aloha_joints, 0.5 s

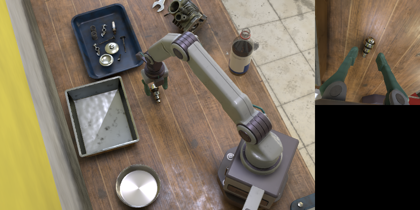R joints 20 60 91 0 29 22, 432 -154 62, -1 0 -100, -66 -75 1, 50. Camera 1 622 1679, 22 -39 -89, -90 -43 -3
[0.342, 1.044, 1.592, -0.007, 0.515, 0.389, 0.50]

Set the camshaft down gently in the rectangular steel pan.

[0.342, 1.166, 1.538, -0.006, 0.445, 0.442, 0.49]
